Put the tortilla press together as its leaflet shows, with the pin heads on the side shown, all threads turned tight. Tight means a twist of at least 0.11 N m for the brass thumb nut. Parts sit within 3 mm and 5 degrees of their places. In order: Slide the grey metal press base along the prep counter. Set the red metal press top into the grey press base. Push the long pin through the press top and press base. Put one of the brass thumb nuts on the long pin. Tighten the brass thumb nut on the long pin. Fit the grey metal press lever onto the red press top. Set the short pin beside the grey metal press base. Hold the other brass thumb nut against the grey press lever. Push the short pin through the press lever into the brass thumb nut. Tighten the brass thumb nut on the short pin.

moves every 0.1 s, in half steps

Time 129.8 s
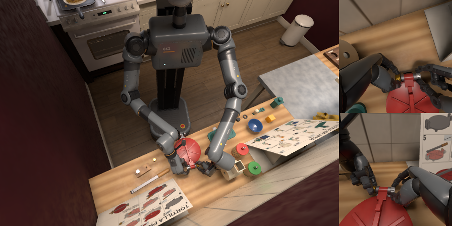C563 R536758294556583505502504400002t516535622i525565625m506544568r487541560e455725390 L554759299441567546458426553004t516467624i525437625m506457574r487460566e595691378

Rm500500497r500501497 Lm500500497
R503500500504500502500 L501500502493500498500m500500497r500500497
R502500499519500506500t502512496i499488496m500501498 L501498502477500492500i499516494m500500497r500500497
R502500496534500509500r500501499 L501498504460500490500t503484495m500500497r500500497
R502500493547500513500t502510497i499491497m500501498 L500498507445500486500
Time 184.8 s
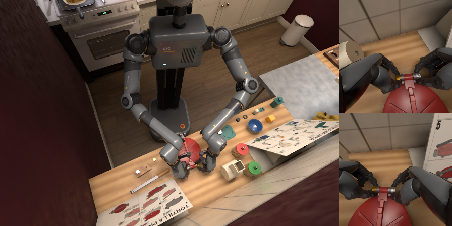C563 R536758294548580536499541409001t515536623i525564624m506544568r487540560e460713375 L554760300451586512452462579003t515467623i525439625m506456566r487459559e614696390

R499500496526500508500 L499500506472500493500
Rm500500497r500501498 L500500503485500496500
Lt505477491m500499498r500499499
hold
Rt507525489i498479492m500501498r500501499
Rt503513496i499489497m500501499 Lt502488496i499514495
Rt499500500i500499500m500500501r500499500 Lt499500500i500501500m500501501
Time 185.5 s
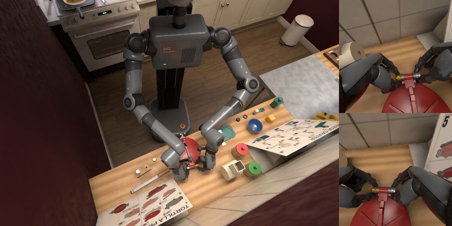C563 R536757294546578542498549413003t514535623i525564624m506545564r487542557e464709372 L554760300452588503451471582004t516467623i525438625m506455563r486457556e617698393

Rt500499500i500501500r500499501 Lt500501500i500499500
Rt500499500i500501500 Lt500501500i500499500
Rt500498500i500501500 Lt500501500i500498500
Rt500498500i500502500 Lt500502500i500498500
Rt501490500i501507500m500499504r500500503 Lt501509500i501493499m500500504r500502504
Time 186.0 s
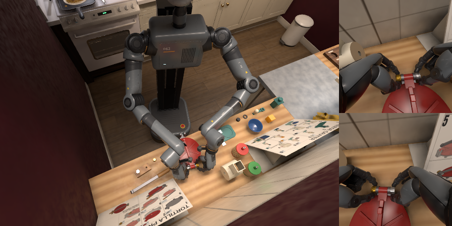C563 R536758294546578543498549413007t514532623i525567624m506544565r487541558e464709372 L554760300453588503451471582008t515470623i525435625m506456564r486458557e617698393

Rt502490500i501509500m500500506r500499505 Lt502510500m500500506r500502506
Ri500505500m500500506r500499506 Lt502510501m500500506r500502508
Ri500500501m500500505r500500505 Li500499500m500500506
R498496501t501499500i500497500m500500504 L500498500t500501500m500500505r500500504
R497492500i500496500r500500502 L501494502t500498500
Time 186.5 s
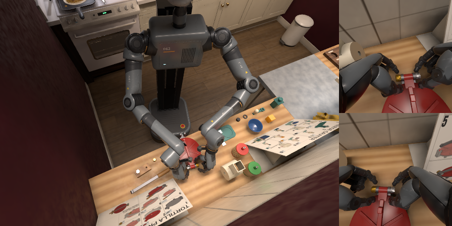C563 R536757294546578543498549413019t516523623i526573625m506544573r487540565e463709372 L554760300452588503451471582021t517480624i526430625m506456573r487460565e617698393

R494484499 L504482502e509486498
R492472499r500500501 L508470504t500498500
R490454497 L510452503
R490432497 L510434503
R493420498 L507422502
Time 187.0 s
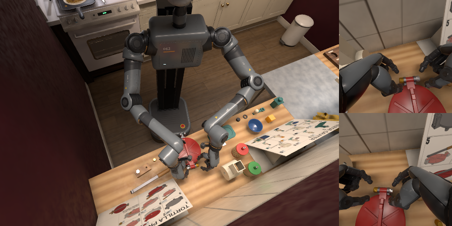C563 R534745293546578542498549413018t516522623i526570625m506544575r487540567e461707370 L556747301452588503451471582019t517478624i526430625m506456574r487460566e621693393

R494420499e487474482 L505420504
R497432500 L502432503
R499450498 L500450500
R500472500 L499470498
hold
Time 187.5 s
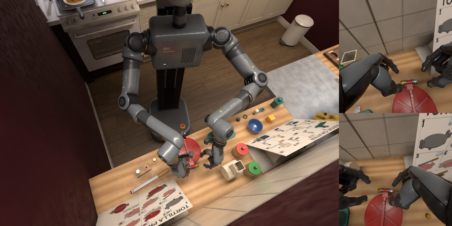C563 R533731293546578542498549413018t517522623i526570625m506544575r487540567e459703367 L556734301453588503451471582019t517478624i526430625m506456574r487460566e623687393

R500498500
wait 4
L498500501
hold
hold
hold
B500500497
R500500500 B500500489
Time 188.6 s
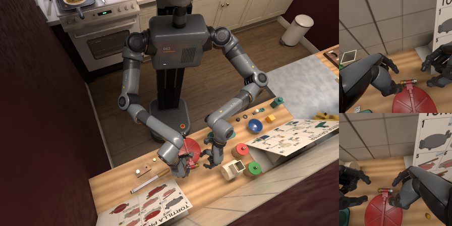C563 R533731293546578543498549413018t517522623i526570625m506544575r487540567e459702367 L556734301453588503451471582019t517478624i526430625m506456574r487460566e623687392

B500500476
R497500500 L497498500 B500500462
R494500499 L494498499 B500500451
R493500500 B500500442
L496500501 B500500435
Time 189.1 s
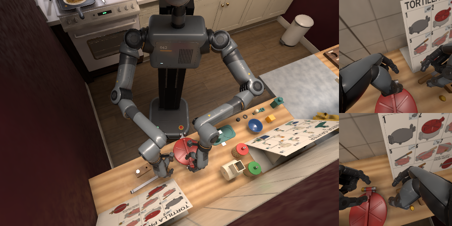C563 R509731293551578536485549414018t517522623i526570625m506544575r487540567e446702377 L533734297453588510464471589019t517478624i526430625m506456574r487460566e613687378

R498498501 Le500494497 B500500429
R498498501 B500500425
B500500422
L498498501 B500500421
B500500423
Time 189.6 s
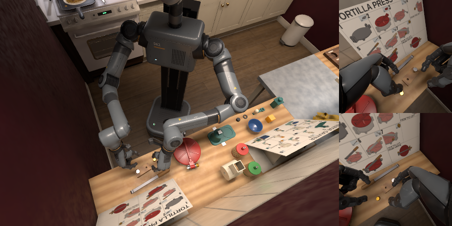C563 R468731300559578522464549420018t517522623i526570625m506544575r487540567e427703400 L493734299457588521487471595019t517478624i526430625m506456574r487460566e587686355

B500500428
B500500434
L503500500 B500500442
B500500451
R503500498 B500500462
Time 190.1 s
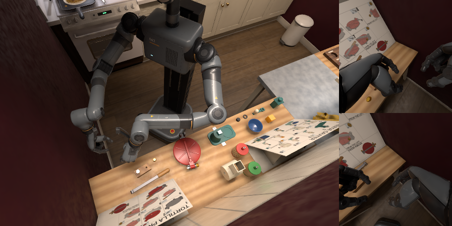C563 R429731320562578505445549433018t517522623i526570625m506544575r487540567e416703423 L452734311465588532512471595019t517478624i526430625m506456574r487460566e561686341

L504500499 B500500474
B500500487
R506500498 L505498496
hold
L502500499
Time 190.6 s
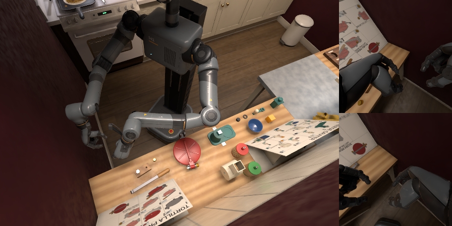C563 R422731324562578502441549436018t517522623i526570625m506544575r487540567e415703428 L445734314466588533517471594019t517478624i526430625m506456574r487460566e556686339

hold
hold
hold
L513502490499492496500t500498500i500501500
L532506479498482491500t500492499i499506499m500500499r500500499
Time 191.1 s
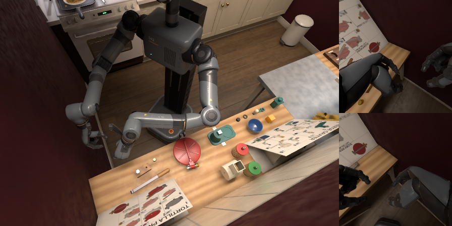C563 R422731324562578502441549436018t517522623i526570625m506544575r487540567e415703428 L446734314467588532515471595018t517478624i526430625m506456574r487460566e556686339

L553514463495468484500t500498500i500501500m500500501r500500501
L569518451493456478500t500492499i499507499m500500499r500500499
L580520443492450473500t499503501i500498501m500500501r500500501
L585522439492448473500i500497501e500490497
L585524439491448472500
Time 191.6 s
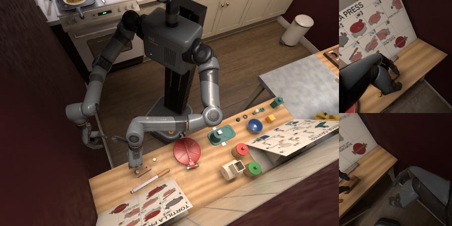C563 R423731324562578502441549436018t517522623i526570625m506544575r487540567e415703428 L465739300476596516472478593013t517474624i525433625m506456575r487460567e558685339

L583522438491448472500t500502500
L579524441492448473500
L574522445494452475500
L564528452493460478500
L550536463494468482500e473506500
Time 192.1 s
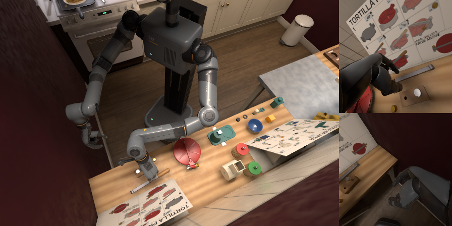C563 R422732324562578502441549436018t517522623i526570625m506544575r487540567e415702428 L486746284495600502431495572016t516476624i526431625m506456575r487460567e553686339

L529546478496480488500
L511548492
L502542499
L502526499
L498512501
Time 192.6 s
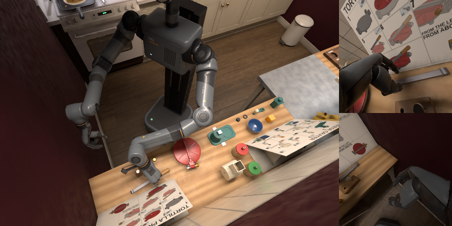C563 R422731324562578502441549436018t517522623i526570625m506544575r487540567e415703428 L490756281500600500425500566016t516476624i526431625m506456575r487460567e549690341

L501506502
hold
hold
hold
L500502500t500499500i500501500
L501508502
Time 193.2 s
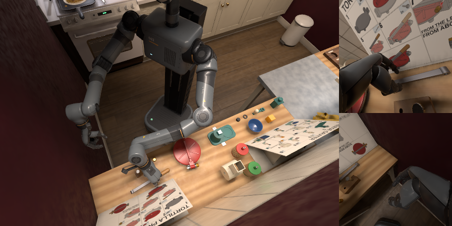C563 R423731324562578502441549436018t517522623i526570625m506544575r487540567e415703428 L490758281500600500425500566016t516476624i525431625m506456575r487460567e549690341

L504518502
L507526502503500500500
L508530504
L506528505
L505520504
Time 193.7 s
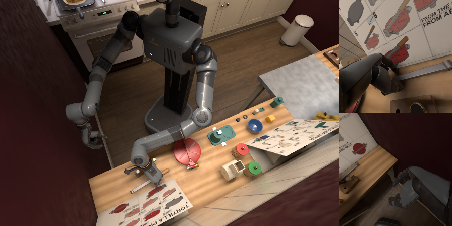C563 R423731324562578502441549436018t517522623i526570625m506544575r487540567e415703428 L491764282500600501425499566015t517475624i525432625m506456575r487460567e549693342

L504512502502500499500
L501506502
hold
hold
Lt500497500i499503500
Lt500494500i499506500
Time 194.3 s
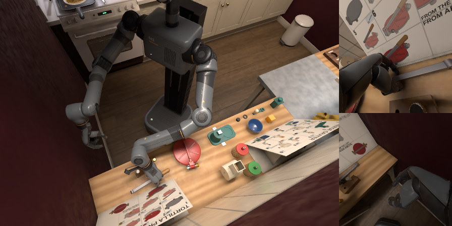C563 R423731324562578502441549436018t517522623i526570625m506544575r487540567e415703428 L492765282500600501425499566015t517475624i525432625m506456575r487460567e549693342

hold
Lt500495500i499507500
Lt500499500i499507500
Li499508499
Lt500501500i499509499
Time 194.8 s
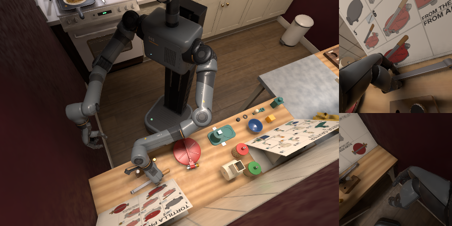C563 R423731324562578502441549436018t517522623i526570625m506544575r487540567e415703428 L492765282501600501425500566006t517470624i525439626m506456575r487460567e549693342

Lt501498500i500505499
Lt501488497i499511496m500500498r500500498
Lt502479493i498518492m500500497r500500497
Lt503474490i498523488m500500497r500500497
Lt504476491m500500497r500500497
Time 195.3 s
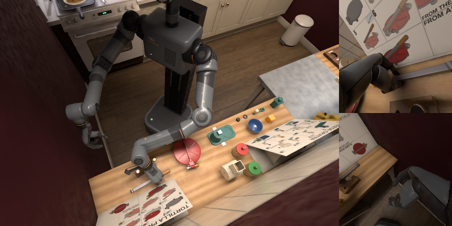C563 R423731324562578502441549436018t517522623i526570625m506544575r487540567e415703428 L492765282501600501425500566001t515467623i524443625m506456572r487460564e549693342

Li498524488m500500497r500500497
Li498524489m500500497r500500497
Lt508477492m500500497r500500497
hold
L500498503m500500497r500499497
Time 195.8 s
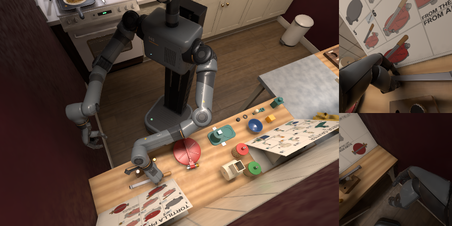C563 R423731324562578502441549436018t517522623i526570625m506544575r487540567e415703428 L492765282501600501425500566001t513467623i524443625m506456568r487460560e549693342

L500490503
L498476501t508477492m500500497r500499498
L500462503500500503500e511480492
L501446512499504506500e529472488
L504430519499510508500t508477491m500499499r500499499
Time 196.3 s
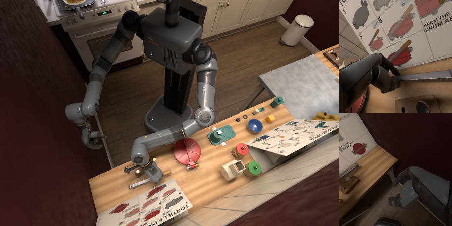C563 R422731324562578502441549436018t517522623i526570625m506544575r487540567e415702428 L492758283499600502426498567001t514467623i524443625m506456564r487458557e553690341

L504418529498516511500
L506410538499520516500
L505410551498526521500
L508412561499530526500e594458512
L509420573500536530500e605454524
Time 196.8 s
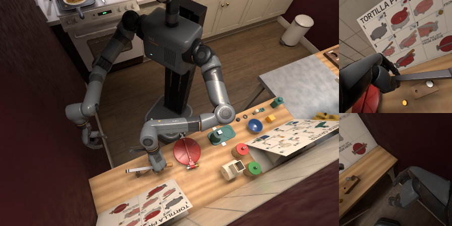C563 R422732324563578502441549436018t517522623i526570625m506544575r487540567e415703428 L492738293484599501440489579001t514466623i524443625m506455564r486458556e574681341

L511428579498542534500t509477492i498525488e610452538
L511438579497542532500e603444545
L508448574498538531500e589440549
L503462558501530524500e563448541
L501476539500522517500e544456532
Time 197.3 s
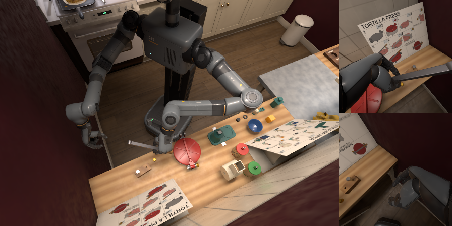C563 R423731324562578502441549436018t517522623i526570625m506544575r487540567e415702428 L494721313459590509475479595002t516467623i524443625m506455564r486458556e598667352

L500488520
hold
hold
hold
hold
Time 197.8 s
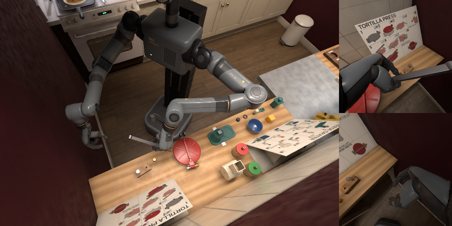C563 R422731324562578502441549436018t517522623i526570625m506544575r487540567e415703428 L494719316455588513483477596002t516467623i524443625m506455564r486458556e601664354

B500500506
B500500517
B500500531
R506498498 L506498498 B500500543
L507498500 B500500553
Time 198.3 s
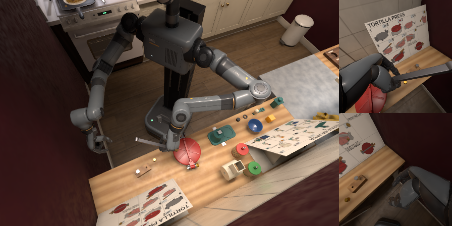C563 R433732317562578507447549431018t517522623i526570625m506544575r487540567e417703420 L505719315454588509475477594002t516467623i524443625m506455564r486458556e609664361

L506498501 B500500561
R503500500 B500500567
L501498502498500501500 B500500573
L501498502 B500500577
B500500579
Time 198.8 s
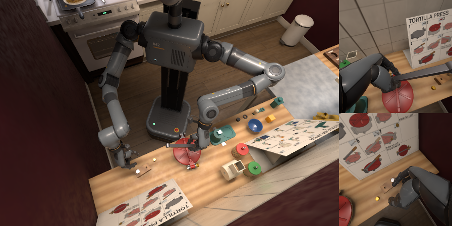C563 R467732301559578521463549421018t517522623i526570625m506544575r487540567e430703395 L538719315453588498455478586002t516467623i524443625m506455564r486458556e630664387

B500500578
B500500576
B500500572
B500500566
B500500558
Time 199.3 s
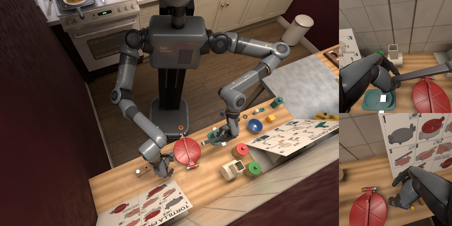C563 R517732293550578538489549414018t517522623i526570625m506544575r487540567e451703374 L580719328455588484431478569002t516467623i524443625m506455564r486458556e645664421

B500500548
L497498500 B500500537
R494500499 B500500525
B500500513
R493500500 L494496499
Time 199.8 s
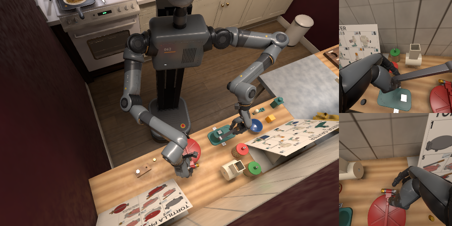C563 R537732294544578544500549413018t517522623i526570625m506544575r487540567e461703366 L595719336457588478423478560002t516467623i524443625m506455564r486458556e649664437

hold
L497498500
hold
hold
hold
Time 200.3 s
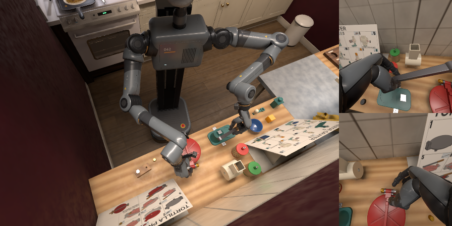C563 R537732294545578544500549413018t517522623i526570625m506544575r487540567e461703366 L595719336458588478423478560002t516467623i524443625m506455564r486458556e649664436

hold
hold
L494500499499504498500
R498500501 L486502495498512497500
R490500500 L474508489495522494500t508476491
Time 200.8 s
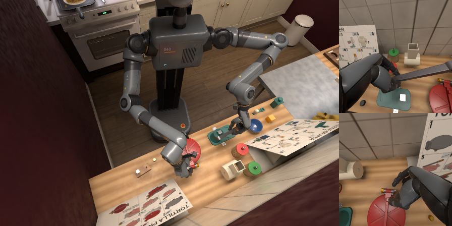C563 R537732294545578544500549413018t517522623i526570625m506544575r487540567e461703366 L593719336458588479425479563002t516467624i524443625m506455564r486458556e649665435

R479500496 L462512483494532489500
R462498493 L452514479493542488500
R447498492 L445516473492548486500
R441500491 L444518475491550484500
R444500492 L441518474491550484500
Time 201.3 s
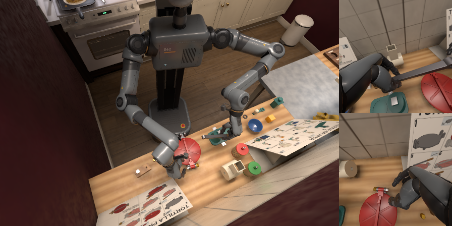C563 R526732292545578544500549413018t517522623i526570625m506544575r487540567e455704367 L581724330462592490454491588002t517467624i524443625m506455564r486458556e647674427

R458498494 L440518473489554486500
R475500496 L438520474489556486500
R489500498 L441520474491554484500e481514454
R494498499 L441520474491552484500e479508451
L442518476490550487500
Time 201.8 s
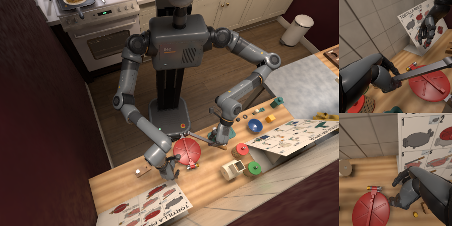C563 R520732291545578544500549413018t517522623i526570625m506544575r487540567e452704368 L565730323473596498502503600002t517468624i524443625m506455564r486458556e641680415

R498500501 L440516477490550487500
L439518475491552484500
L438518474491554484500
L439518475489552486500
L443520477490548487500
